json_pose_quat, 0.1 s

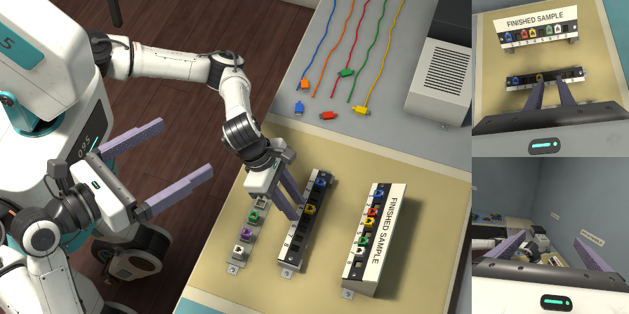R 392 -59 473, 57 82 -7, 82 -55 14, 128. L 565 106 87, 49 -4 -87, -8 -100 0, 33. Camera 674 -593 1329, -18 53 -83, 95 30 -2
{"right": {"position": [0.392, -0.059, 0.473], "rotation": [0.272, -0.622, -0.385, -0.625], "gripper": 0.128}, "left": {"position": [0.565, 0.106, 0.087], "rotation": [0.010, 0.967, -0.038, 0.251], "gripper": 0.033}}

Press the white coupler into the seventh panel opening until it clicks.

{"right": {"position": [0.391, -0.060, 0.473]}, "left": {"position": [0.532, 0.068, 0.091], "rotation": [0.010, 0.966, -0.038, 0.255]}}
